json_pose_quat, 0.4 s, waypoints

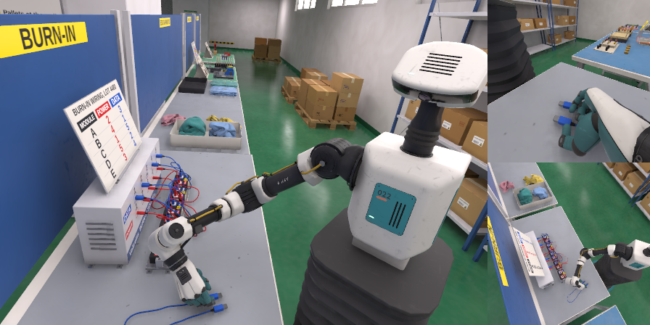R 302 -341 866, -50 27 -82, 47 88 0, 13, tips 17 27 106, 18 67 107, 6 43 74, -10 40 66, -21 39 60. Base. Camera 732 95 1619, -69 -57 -44, -66 74 8
{"arm": {"position": [0.302, -0.341, 0.866], "rotation": [0.289, -0.231, -0.926, -0.074], "gripper": 0.013, "thumb": [0.017, 0.027, 0.106], "index": [0.018, 0.067, 0.107], "middle": [0.006, 0.043, 0.074], "ring": [-0.010, 0.040, 0.066], "little": [-0.021, 0.039, 0.060]}, "base": [0.000, 0.000, 0.000]}

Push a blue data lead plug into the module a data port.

{"arm": {"position": [0.295, -0.342, 0.852], "rotation": [0.291, -0.231, -0.925, -0.073]}, "base": [0.000, -0.001, -0.001]}
